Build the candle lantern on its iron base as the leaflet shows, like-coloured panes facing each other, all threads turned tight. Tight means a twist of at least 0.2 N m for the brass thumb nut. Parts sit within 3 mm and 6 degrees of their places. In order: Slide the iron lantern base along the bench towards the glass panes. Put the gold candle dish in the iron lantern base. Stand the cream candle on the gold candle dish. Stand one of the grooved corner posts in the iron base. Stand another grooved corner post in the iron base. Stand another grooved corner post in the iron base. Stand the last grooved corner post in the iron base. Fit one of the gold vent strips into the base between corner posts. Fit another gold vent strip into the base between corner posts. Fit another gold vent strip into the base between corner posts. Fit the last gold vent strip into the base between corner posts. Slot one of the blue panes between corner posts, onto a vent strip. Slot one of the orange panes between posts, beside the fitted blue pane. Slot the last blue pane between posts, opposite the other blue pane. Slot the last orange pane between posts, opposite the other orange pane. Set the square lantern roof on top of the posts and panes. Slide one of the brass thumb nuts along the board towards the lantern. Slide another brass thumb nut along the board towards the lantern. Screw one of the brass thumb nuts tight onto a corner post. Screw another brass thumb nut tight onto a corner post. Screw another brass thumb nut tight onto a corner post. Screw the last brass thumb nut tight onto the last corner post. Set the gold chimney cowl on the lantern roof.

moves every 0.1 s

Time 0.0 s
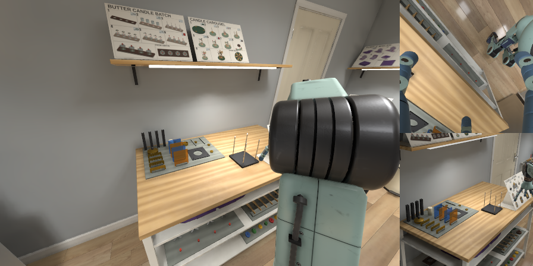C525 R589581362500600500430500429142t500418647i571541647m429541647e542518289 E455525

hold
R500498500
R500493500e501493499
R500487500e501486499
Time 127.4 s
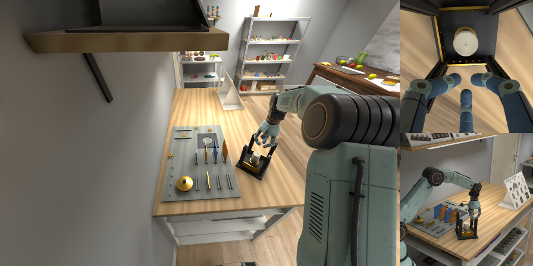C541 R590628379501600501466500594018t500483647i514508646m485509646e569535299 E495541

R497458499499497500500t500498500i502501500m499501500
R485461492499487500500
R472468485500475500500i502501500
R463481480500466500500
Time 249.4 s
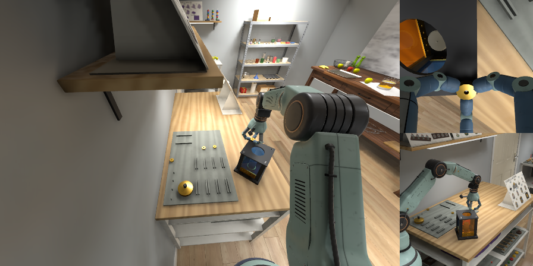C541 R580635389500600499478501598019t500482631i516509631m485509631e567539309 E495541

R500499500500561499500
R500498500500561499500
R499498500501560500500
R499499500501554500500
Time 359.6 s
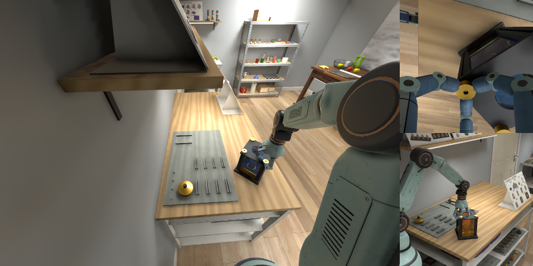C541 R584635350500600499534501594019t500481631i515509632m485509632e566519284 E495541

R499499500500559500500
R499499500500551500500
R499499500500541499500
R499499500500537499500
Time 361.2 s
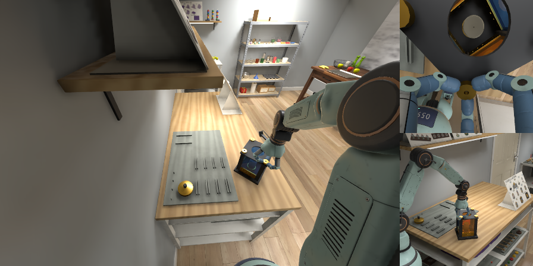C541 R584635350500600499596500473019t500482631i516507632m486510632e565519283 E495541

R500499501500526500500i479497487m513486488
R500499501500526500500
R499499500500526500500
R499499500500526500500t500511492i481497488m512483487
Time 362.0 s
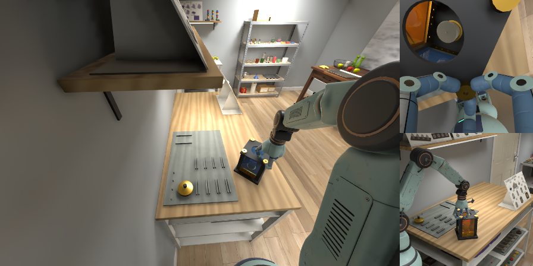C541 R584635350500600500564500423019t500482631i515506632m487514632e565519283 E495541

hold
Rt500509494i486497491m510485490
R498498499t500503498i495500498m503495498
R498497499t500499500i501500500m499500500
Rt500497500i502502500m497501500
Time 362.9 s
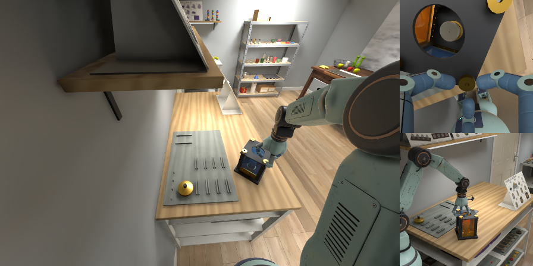C541 R584629350500600500563500423034t500475632i522512632m480514632e565518281 E495541

R500483499m498498500
R500490500
hold
hold
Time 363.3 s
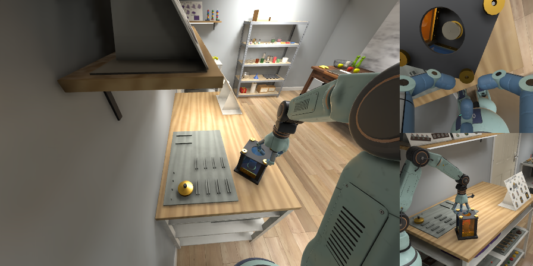C541 R584625350500600500563500423034t500475632i522513632m479513632e564517278 E495541

hold
R500499501
Re499505498
R500499500e498510495
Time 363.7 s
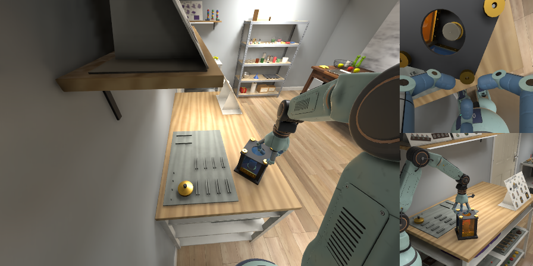C541 R584624350500600499563499423034t500475632i522513632m479513632e564516278 E495541

Re498515492
Re497518490
Re497519491
R500499501e498518492
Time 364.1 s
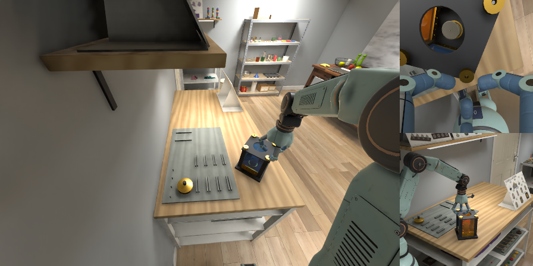C541 R584616349500600500563500423034t500475632i522513632m479513632e563516274 E495541

R500500501e498515494
Re499512496
hold
hold
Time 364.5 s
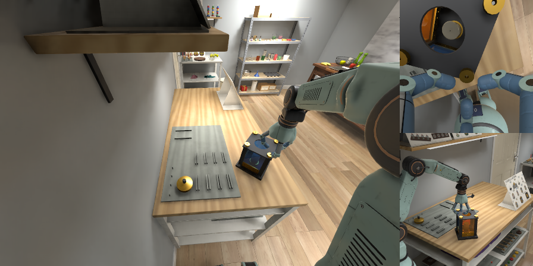C541 R584611349500600500563500423034t500475632i522513632m479513632e562516272 E495541

hold
hold
hold
hold
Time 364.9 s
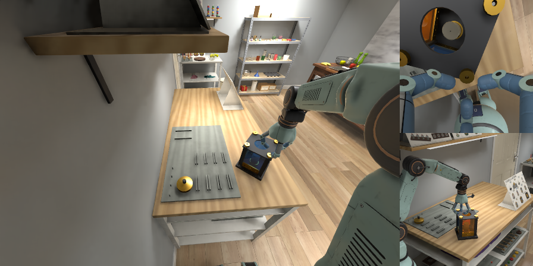C541 R584612349500600500563500423034t500475632i522513632m479513632e562516272 E495541

R489504498500499500500
R475508496500497500500
R460510494500495500500
R449511492500493501500
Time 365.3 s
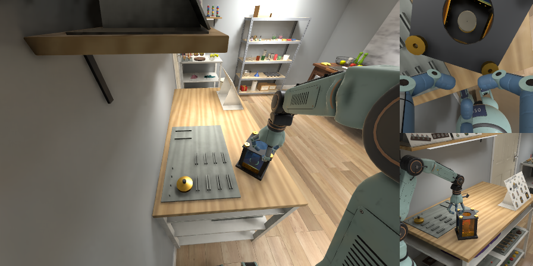C541 R572615347500600500568499426034t500475632i522513632m479513632e560515270 E495541

R442513491500493501500
R439513491500493501500
R438513491500492501500
R438514491500492501500
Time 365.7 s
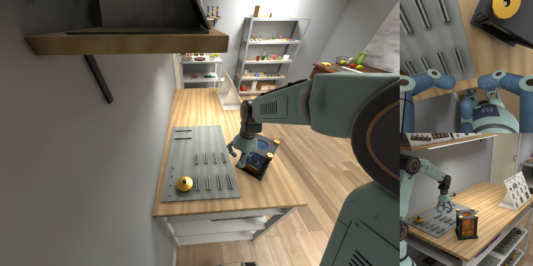C541 R545621343500600500576499435034t500475632i522513632m479513632e555515268 E495541

R438515491500492501500
R439515491500492501500
R440514491500492501500
R438515491500492501500
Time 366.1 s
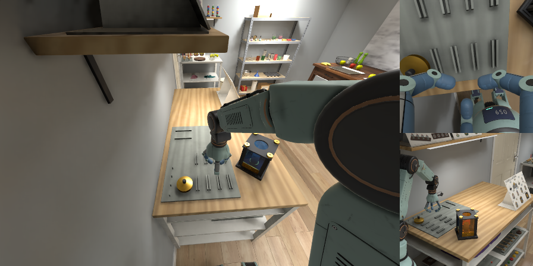C541 R519627339501600500583499444034t500475632i522513632m479513632e548516271 E495541

R438516492500493502500
R440517492500493502500
R443519492500493501500
R451519493500494501500
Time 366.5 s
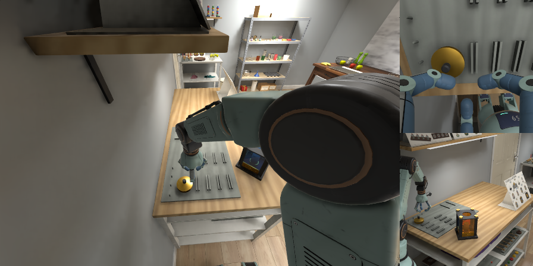C541 R494634335501600500588499453034t500475632i522513632m479513632e537521277 E495541

R465518495500496501500
R480517497500497501500
R492510499
R498503500
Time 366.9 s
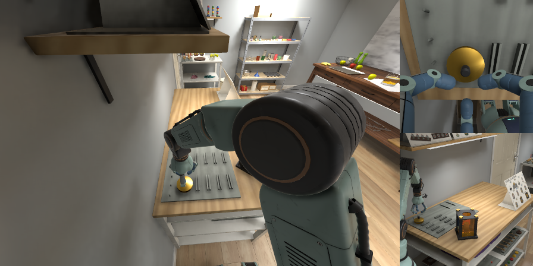C541 R486640334500600500590500457034t500475632i522513632m479513632e531525281 E495541

hold
hold
R499508501
R499517501500500499500t500505500i496497500m504497500
R499523501
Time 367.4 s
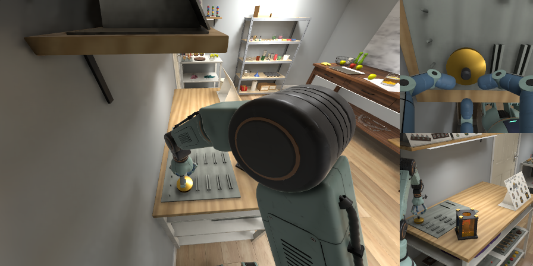C541 R486643335500600500590500456033t500476632i521513632m479512632e530526283 E495541

R499525501t500505500
R500522500t500503500i496498500m504498500
R500516500t500503500i496498500m504498500
R500509500t500503500i496498500m504498500
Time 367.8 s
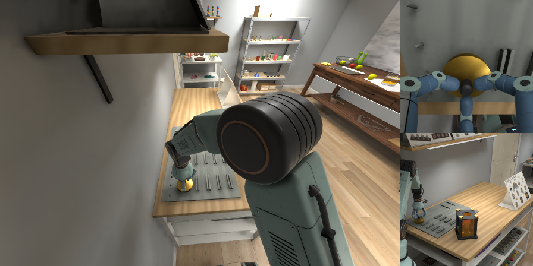C541 R486652335501600500590499457021t500481633i517509633m484509632e527530286 E495541

Rt500503500i496498500m504498500
Rt500504500i496498500m504498500
Rt500504500i496498500m504497500
Rt500501499i497498498m502498498
R500498500t500505496i491495494m508495494
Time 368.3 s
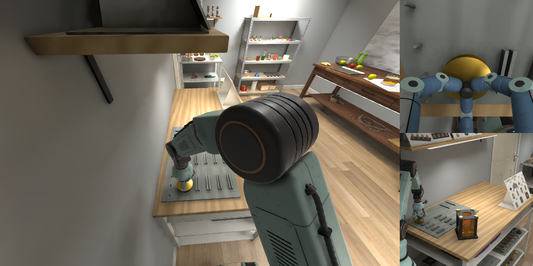C541 R486653335501600500590499457014t500485633i513508633m487508633e526530287 E495541

R501488501t500509492i486492488m513492488
R505476502t500511492i485491487m515492488
R519467505500504500500i486492488
R533462510500508500500
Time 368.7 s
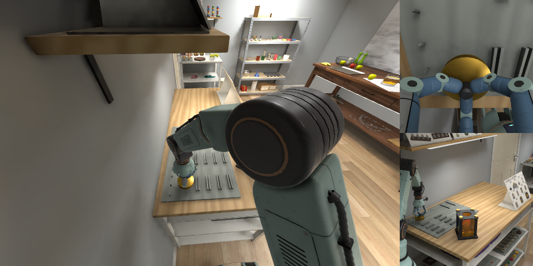C541 R489644336500600500589500455012t500485632i512507632m488507632e531526283 E495541

R544461514500510500500
R550463516500511500500
R552466517500511500500
R552468517500512499500
